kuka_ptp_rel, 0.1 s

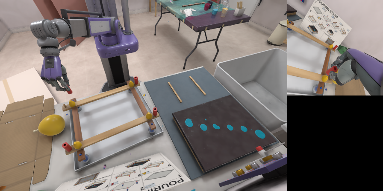R joints 29 111 105 11 -75 -17, 639 -276 218, 0 0 -100, 98 -20 0, 10, tips 15 35 121, 23 60 122, 6 60 122, -8 28 65, -17 31 57. Torso joints 513. Base. Camera 1147 -75 639, -62 19 -76, 32 95 -3

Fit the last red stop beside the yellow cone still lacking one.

PTP_REL {A1 1.02, A2 -1.34, A3 2.1, A4 0.29, A5 1.28, A6 -0.74}
GRIP(0.0)
